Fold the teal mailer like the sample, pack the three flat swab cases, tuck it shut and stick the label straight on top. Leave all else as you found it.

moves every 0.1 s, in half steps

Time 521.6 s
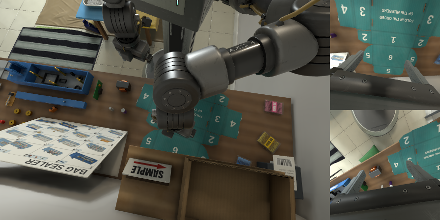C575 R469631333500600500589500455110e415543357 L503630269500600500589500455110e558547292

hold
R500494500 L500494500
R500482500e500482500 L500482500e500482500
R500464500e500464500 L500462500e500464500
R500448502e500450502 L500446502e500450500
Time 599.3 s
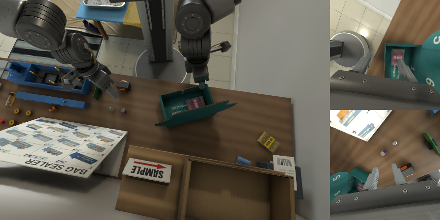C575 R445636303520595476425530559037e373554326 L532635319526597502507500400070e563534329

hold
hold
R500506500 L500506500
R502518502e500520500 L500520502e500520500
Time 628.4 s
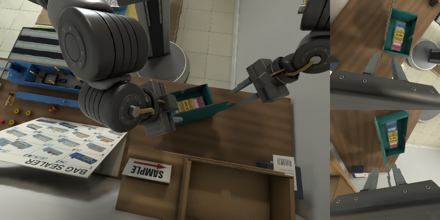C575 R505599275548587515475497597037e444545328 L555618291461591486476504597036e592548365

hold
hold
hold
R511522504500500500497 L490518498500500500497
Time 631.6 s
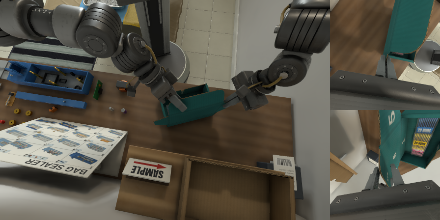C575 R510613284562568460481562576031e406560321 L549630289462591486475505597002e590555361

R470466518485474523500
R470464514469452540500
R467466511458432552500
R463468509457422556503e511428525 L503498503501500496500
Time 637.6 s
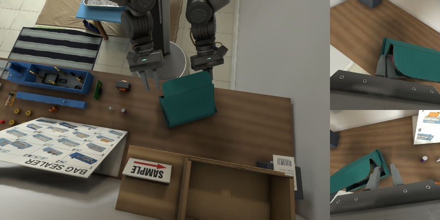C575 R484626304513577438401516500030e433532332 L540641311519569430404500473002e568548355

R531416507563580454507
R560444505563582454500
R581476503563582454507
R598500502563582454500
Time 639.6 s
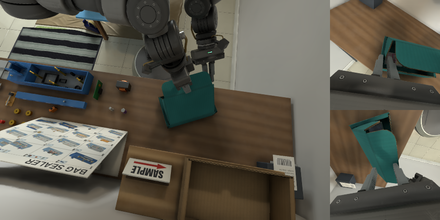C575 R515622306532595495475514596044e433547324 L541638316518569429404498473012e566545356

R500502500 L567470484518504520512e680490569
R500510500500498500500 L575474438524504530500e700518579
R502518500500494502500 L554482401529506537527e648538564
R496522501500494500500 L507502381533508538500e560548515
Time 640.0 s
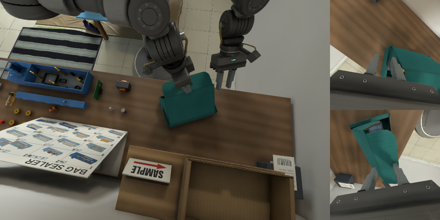C575 R515624306531595495472514595044e433548324 L552634304502582442405484474038e596546368

R491524504 L464520380535510536522
R491522506 L433542392538510533500
R494518507 L422558406538510531511
R499510506 L416570425535510526500
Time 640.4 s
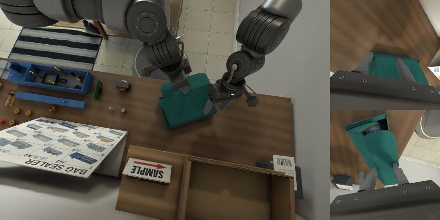C575 R514628307532595496472514595044e432550323 L541642284481592465408471474064e589557360

L413578437532512521500
L425574459524512511500
R500502500 L445566480515510505500
R502508498496500499500 L469544500506506501500
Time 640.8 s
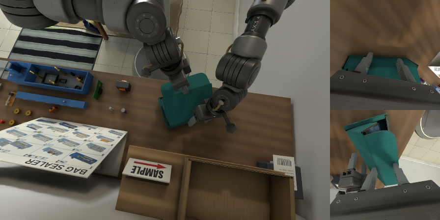C575 R514628307532595496472514595044e432551323 L528655277472594481409468476064e568571350

R502516498492500498500 L486522507
R503526495488500497500 L497504505500500500500
R504532491484500497497
R503532486473500492500
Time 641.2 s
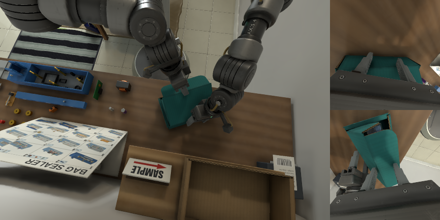C575 R514632307533594490472520594045e431553322 L527656278472594481408468476064e567573349

R503528486458500487500
R503528486462500488500
R503532488477500493500
R503534488
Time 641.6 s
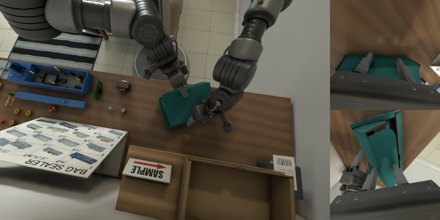C575 R515638305539587471474541587041e429557321 L527656278472594481408468476063e567573349

R502534490496500499500e509520496
R502534492e505516497
R501532496498500500505e503516497 L497502503
R498528502e503518497
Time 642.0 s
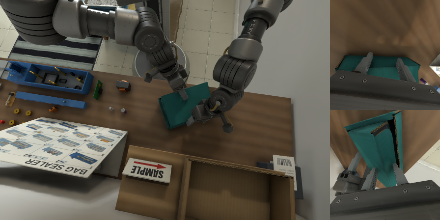C575 R515643305540587470474542587046e430560320 L527656278472594480409468476063e567573349

R496524507504502501516
R495518515510500502500
R494514519515500505516 L500498502
R492518527521500507500 L510478500
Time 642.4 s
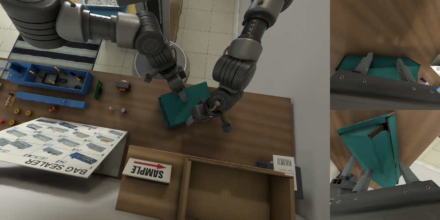C575 R514646307538589475473536589075e430562320 L527656278472594481408468476064e567573349

R494520527527500508507 L523452497
R495522525529500508500 L541428507
R494522517525500507500 L554422524
R497522512517500506500 L566428547
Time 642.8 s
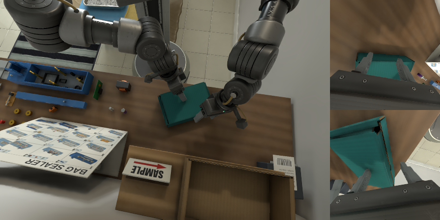C575 R513650311534593489472521594080e431564319 L533645280472594481408468476064e573565352

R498522508 L569442562e594442547
R499518504 L561458560
R500514502 L545472548
R500510502 L525486528
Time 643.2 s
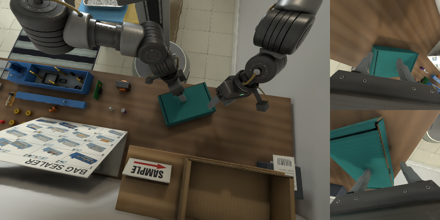C575 R513653312533594492472518594080e432566319 L545636290472594481408468476064e589556360

hold
L502500502
L500500500
hold
R494492499502500500495 L510502492496496501500
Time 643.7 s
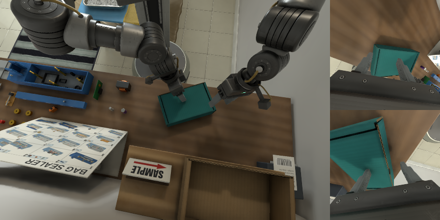C575 R513653312533594492472518594080e432567319 L546635292472594481408468476064e591555362

R481464492505502503500 L538506475487482501500
R464434478509502506473 L568514459478464506493
R442416463512504511500 L591518446467448509500
R425418451517502516469e468432516 L598520441460438516489
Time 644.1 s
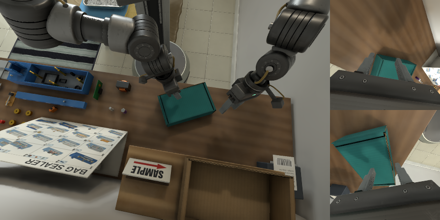C575 R506643308530595496473513595053e427560320 L557638285474590464416461463057e600560366

R413424440519502518500 L599522439455432521500
R415436439515500515500 L597522439449432526493
R431452450509500508500 L595520438446434531500e565586549
R454470466 L595520438445438537491
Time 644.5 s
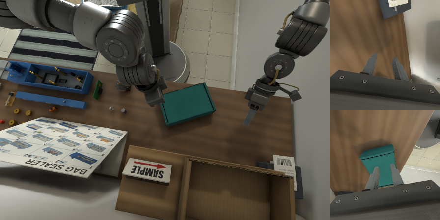C575 R491630297521598505473501596030e422550323 L575642273485569430444435448042e615575375

R477484483502498502500 L593518438444444541500
L597520437444448543495
L602518432442454543500
L598516435447462540500
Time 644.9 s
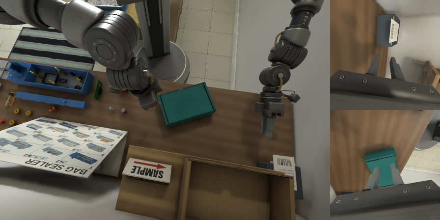C575 R488628295520598506472500596030e422548323 L594645261499537407483409463028e618595380

L577510447457472530500
L551502464472484518500
L524500483484492509500
hold
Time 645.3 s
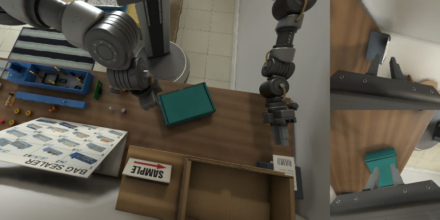C575 R488629295520598506472500596030e422548323 L605647253507519402501402481028e613608378

L500500500
hold
L498500498
L501504478
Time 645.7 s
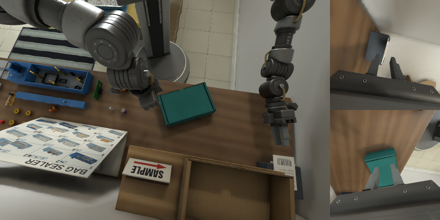C575 R488629295520598506472500596030e422548323 L605647253508517402502401483028e612608377

L503508449500500500492
L502510435
L502510441500500500472
L502508464
